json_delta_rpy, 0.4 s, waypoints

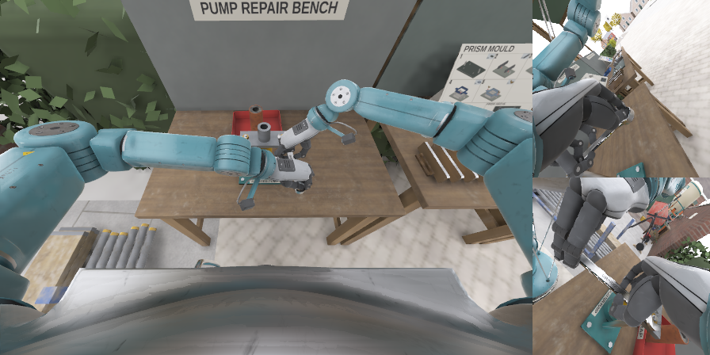R 457 -79 205, 0 1 -100, -13 99 1, 6, tips 18 32 105, 19 62 108, 7 45 63. L 351 -93 219, 12 -27 -96, -13 95 -29, 0, tips 19 -54 119, 21 -64 128, 1 -61 128. Base. Head 0 58. Camera 112 -4 649, 53 0 -85, 0 -100 0

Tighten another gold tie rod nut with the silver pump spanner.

{"right": {"position": {"x": 2.0, "y": 1.8, "z": 0.0}, "rotation": {"roll": -0.4, "pitch": 0.0, "yaw": -0.1}, "grip": 0.04, "thumb": {"thumb_x": 0.1, "thumb_y": 0.0, "thumb_z": 0.0}, "index": {"index_x": 0.0, "index_y": -1.0, "index_z": -0.5}, "middle": {"middle_x": 0.0, "middle_y": 0.0, "middle_z": -0.1}}, "left": {"position": {"x": 0.0, "y": 10.2, "z": -2.0}, "rotation": {"roll": 0.5, "pitch": 0.0, "yaw": 1.0}, "thumb": {"thumb_x": 0.6, "thumb_y": -17.7, "thumb_z": -11.4}, "index": {"index_x": -1.3, "index_y": 34.4, "index_z": -15.8}, "middle": {"middle_x": 3.2, "middle_y": 18.8, "middle_z": -9.7}}, "base": {"forward": 0.0, "left": 0.2, "turn_left": 0.0}}
